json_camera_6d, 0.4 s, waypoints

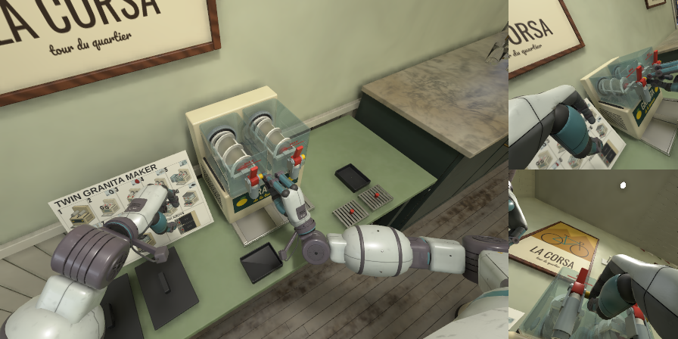R 39 27 775, -61 -62 49, 8 -67 -74, 0, tips 21 50 152, 25 66 155, 9 54 87. L -212 116 654, 13 38 91, 2 92 -39, 20, tips 21 -31 154, 23 -88 157, 9 -54 98. Base. Camera 869, -2 -66 -75
{"right": {"position": [0.039, 0.027, 0.775], "rotation": [-0.788, 0.416, -0.455, 0.076, -0.667, -0.741], "gripper": 0.000, "thumb": [0.021, 0.050, 0.152], "index": [0.025, 0.066, 0.155], "middle": [0.009, 0.054, 0.087]}, "left": {"position": [-0.212, 0.116, 0.654], "rotation": [0.991, -0.074, -0.114, 0.024, 0.921, -0.388], "gripper": 0.020, "thumb": [0.021, -0.031, 0.154], "index": [0.023, -0.088, 0.157], "middle": [0.009, -0.054, 0.098]}, "base": [0.000, 0.000, 0.000]}

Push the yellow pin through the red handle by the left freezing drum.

{"right": {"position": [0.037, 0.028, 0.774], "rotation": [-0.787, 0.418, -0.455, 0.074, -0.667, -0.741], "gripper": 0.000, "thumb": [0.022, 0.053, 0.152], "index": [0.026, 0.064, 0.155], "middle": [0.009, 0.054, 0.085]}, "left": {"position": [-0.212, 0.116, 0.654], "rotation": [0.991, -0.075, -0.115, 0.025, 0.921, -0.388], "gripper": 0.117, "thumb": [0.022, 0.014, 0.152], "index": [0.034, -0.130, 0.154], "middle": [0.009, -0.122, 0.154]}, "base": [0.000, 0.000, 0.000]}
